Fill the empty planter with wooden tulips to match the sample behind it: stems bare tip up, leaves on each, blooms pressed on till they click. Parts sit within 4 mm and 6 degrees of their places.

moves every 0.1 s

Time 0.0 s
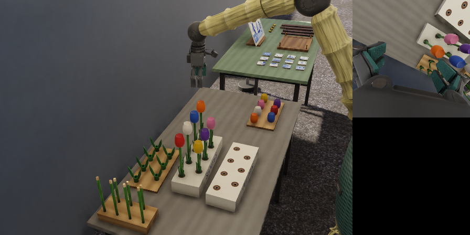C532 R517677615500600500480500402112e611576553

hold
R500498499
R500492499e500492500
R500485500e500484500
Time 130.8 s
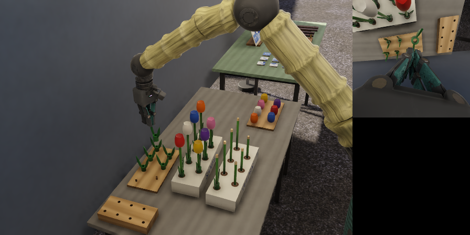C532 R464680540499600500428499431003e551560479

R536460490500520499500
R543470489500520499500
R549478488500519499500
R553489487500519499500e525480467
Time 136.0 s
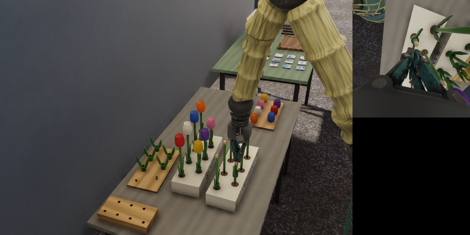C532 R550714522501600500409501542003e567546473

R500527499
R501520499
R501513499
R500507499
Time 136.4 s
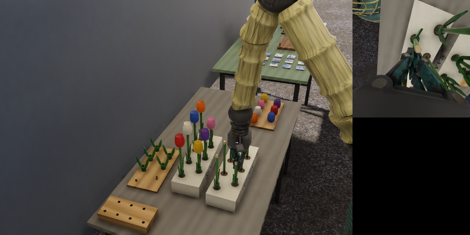C532 R550722521500600500409500542003e564551484

hold
hold
hold
hold
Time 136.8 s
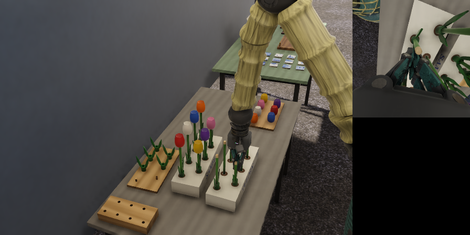C532 R550723521500600500409500542003e564551485

R500500500500500500513
hold
hold
hold
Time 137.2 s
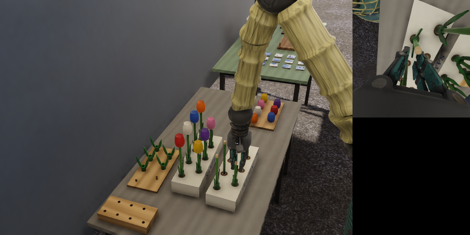C532 R550723521500600500409500542019e564551485

hold
hold
R501491500
R501482500
R500472499
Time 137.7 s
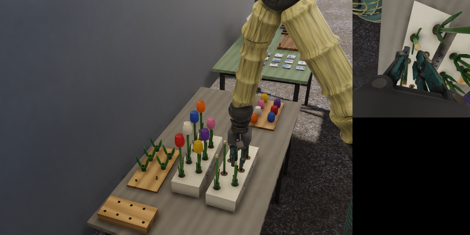C532 R550719522500600500409500542019e565549481

R499465499500499500500
R497456500500494500500e517482453
R493449502500489500500e521482452
R484449505500485500500e519486460
